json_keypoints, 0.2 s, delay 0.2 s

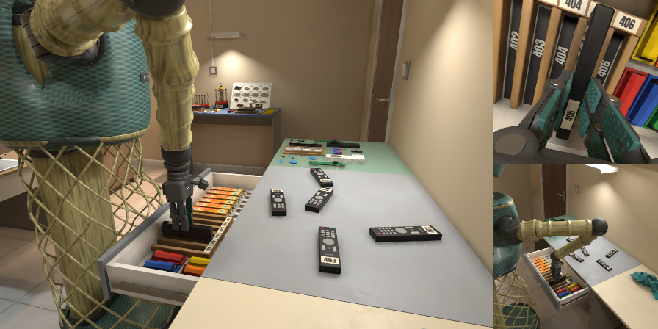R 373 -233 765, 0 0 -100, -15 -99 0, 20. Base. Camera 659 -1016 1214, -10 94 -31, 99 10 -1
{"arm": {"points": [373.2, -233.8, 884.5, 375.6, -213.7, 764.6, 369.8, -252.8, 764.5]}, "base": [0.0, 0.0, 0.000]}

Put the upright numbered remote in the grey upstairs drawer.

{"arm": {"points": [366.6, -234.3, 883.0, 368.4, -218.3, 763.1, 363.9, -249.0, 762.9]}, "base": [0.1, 0.0, 0.000]}
